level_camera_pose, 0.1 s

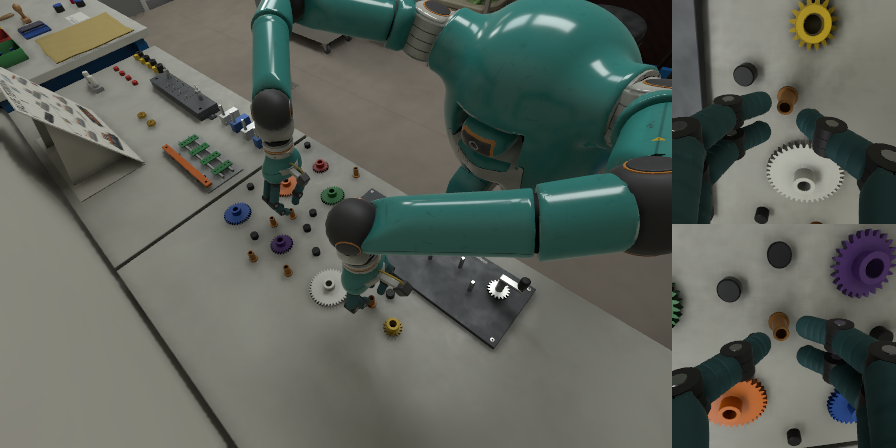R -168 588 518, -7 99 -7, -70 -10 -71, 17, tips 0 -18 146, 12 16 146, -12 16 146. L 4 588 286, 8 99 8, -64 11 -76, 17, tips 0 17 145, 12 -17 147, -12 -17 147. Base. Camera 639, -8 79 61, 99 10 0
R458647380493599493430490429017t500500500i500500500m500500500 L501647321508599508436511424017t500500500i500500500m500500500 B500500500

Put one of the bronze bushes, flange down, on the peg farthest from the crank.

R458649381493599493430490429017 L501647321507599508436511424017t500501501
